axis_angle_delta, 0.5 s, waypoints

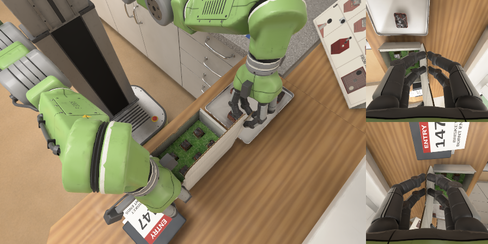R 708 -120 181, 21 14 -97, -98 2 -21, 0, tips 18 -8 146, 18 6 146, -18 7 146, -18 -7 147. L 706 134 181, 21 -14 -97, 98 4 20, 0, tips 18 5 146, 18 -9 146, -18 -7 147, -18 6 147. Base. Camera 771 -126 652, -33 26 -91, 69 72 -4

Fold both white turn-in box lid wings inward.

right position: -1.0 0.1 0.1; rotation: 0.04 -0.02 -1.00 11.9; thumb: 0.0 1.3 -0.7; index: 0.0 -2.0 -1.0; middle: 0.0 -2.1 -1.1; ring: 0.0 2.1 -1.1
left position: -0.9 -0.1 0.1; rotation: -0.02 -0.03 1.00 11.6; thumb: 0.0 -1.5 -0.7; index: 0.0 1.9 -0.9; middle: 0.0 2.3 -1.2; ring: 0.0 -1.9 -1.0
base: 0.0 0.0 0.0
